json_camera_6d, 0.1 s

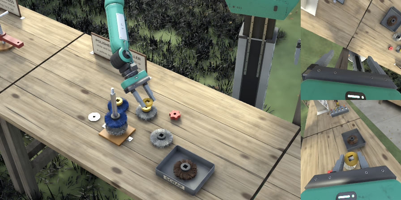R -11 7 1897, 53 85 -3, -76 46 -46, 42. L 575 -129 1629, 3 73 68, -95 -20 26, 110. Camera 1518, -3 -73 -68
{"right": {"position": [-0.011, 0.007, 1.897], "rotation": [0.378, -0.260, -0.888, -0.762, 0.457, -0.458], "gripper": 0.042}, "left": {"position": [0.575, -0.129, 1.629], "rotation": [-0.323, 0.654, -0.684, -0.946, -0.199, 0.257], "gripper": 0.110}}

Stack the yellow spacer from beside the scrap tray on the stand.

{"right": {"position": [-0.049, -0.026, 1.879], "rotation": [0.369, -0.255, -0.894, -0.773, 0.449, -0.448], "gripper": 0.032}, "left": {"position": [0.575, -0.129, 1.629], "rotation": [-0.323, 0.653, -0.685, -0.946, -0.199, 0.257], "gripper": 0.110}}
